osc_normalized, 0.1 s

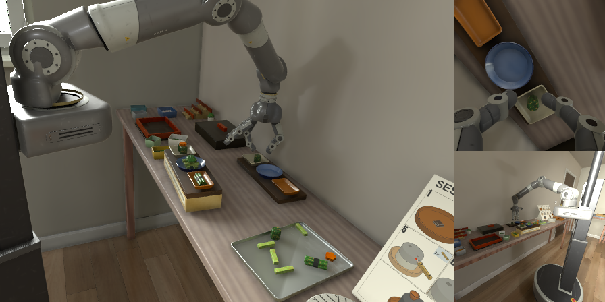R 722 -100 109, 0 0 -100, -56 83 0, 36, tips 0 -31 176, 30 124 157, 0 28 178, -30 125 157. Base. Camera -198 -781 580, 67 62 -40, 70 -70 9

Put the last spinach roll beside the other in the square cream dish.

[-0.100, -0.109, 0.027, -0.001, -0.004, -0.066, 0.53, 0.000, 0.000, 0.000, 0.000, 0.000, 0.000, 0.000, 0.000, 0.000, 0.000, 0.000, 0.000, 0.000, 0.000, 0.000]
